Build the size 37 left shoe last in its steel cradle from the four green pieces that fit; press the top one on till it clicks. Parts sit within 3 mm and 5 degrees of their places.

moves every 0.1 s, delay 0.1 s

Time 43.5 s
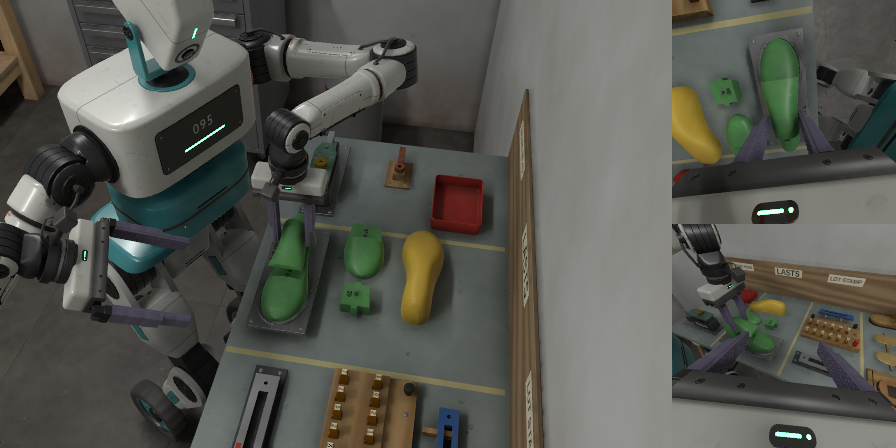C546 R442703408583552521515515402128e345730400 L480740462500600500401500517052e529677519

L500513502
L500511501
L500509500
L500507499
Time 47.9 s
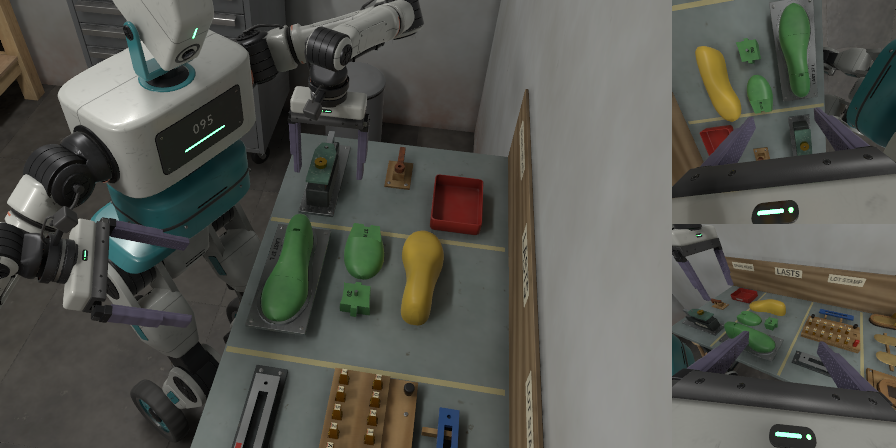C546 R442703408583552521515515402128e345731400 L497714484500600500401500517110e532665548

hold
hold
hold
hold
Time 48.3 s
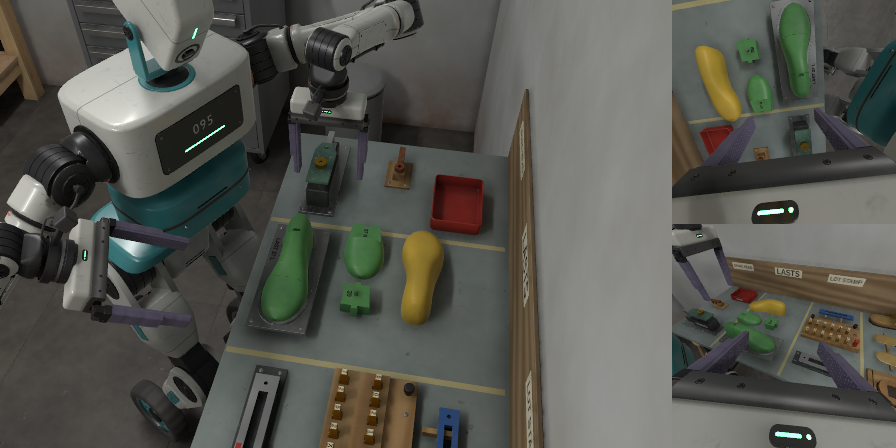C546 R442703408583552521515515402128e345730400 L497714484500600500401500517110e532665548

hold
hold
hold
hold
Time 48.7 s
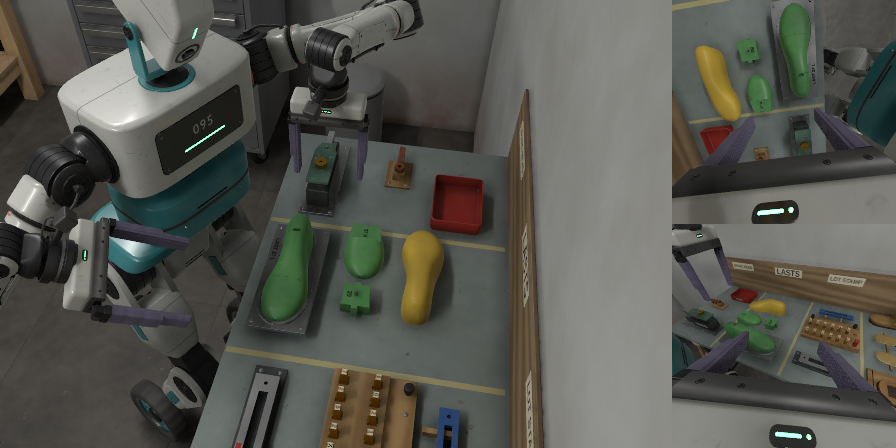C546 R442703408583552521515515402128e345730400 L497714484500600500401500517110e532665548

done
